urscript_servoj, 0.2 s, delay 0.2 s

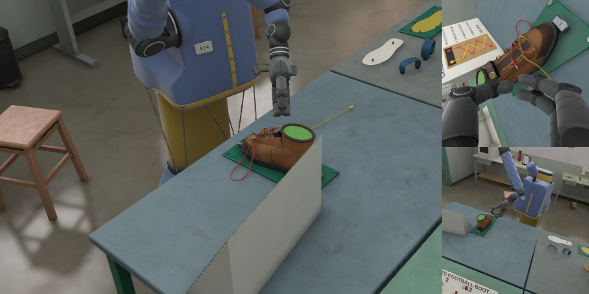R joints 147 3 -128 126 -71 2 49, 702 -71 930, 62 -39 -68, -59 35 -73, 6, tips 0 -15 158, 15 14 160, -15 14 160. Torso joints 406. Base. Camera 1942 -879 1911, -73 35 -59, 49 87 -9
servoj([2.5689, 0.0458, -2.2419, 2.1973, -1.2404, 0.0342, 0.8494])
rq_move(244)
set_thumb([0.000, -0.015, 0.158])
set_index([0.015, 0.014, 0.160])
set_middle([-0.015, 0.014, 0.160])
set_torso([0.406])
set_base([0.000, 0.000, 0.0000])

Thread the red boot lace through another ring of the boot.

servoj([2.5567, 0.1050, -2.2575, 2.2421, -1.2133, -0.0442, 0.8715])
rq_move(245)
set_base([0.000, 0.000, 0.0002])
